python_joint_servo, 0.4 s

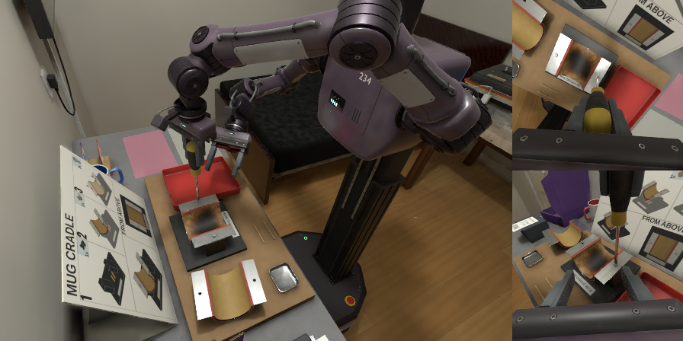R joints -14 45 -4 132 -41 -18 -132, 443 -100 169, 59 66 -46, 74 -67 -1, 70. L joints 128 -12 -130 72 -54 50 21, 524 -70 262, 0 0 -100, 42 -91 0, 29. Torso joints 783. Base. Camera 666 485 735, -37 -64 -67, -90 44 8
right.servo_j([-0.246, 0.787, -0.075, 2.308, -0.723, -0.311, -2.296])
right.gripper.move(0.070)
left.servo_j([2.238, -0.206, -2.266, 1.248, -0.946, 0.866, 0.361])
left.gripper.move(0.029)
torso.move(0.783)
base.move(0.000, 0.000, 0.000)

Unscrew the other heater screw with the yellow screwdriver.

right.servo_j([-0.247, 0.786, -0.075, 2.307, -0.721, -0.311, -2.299])
left.servo_j([2.241, -0.208, -2.271, 1.250, -0.937, 0.870, -0.578])
left.gripper.move(0.000)
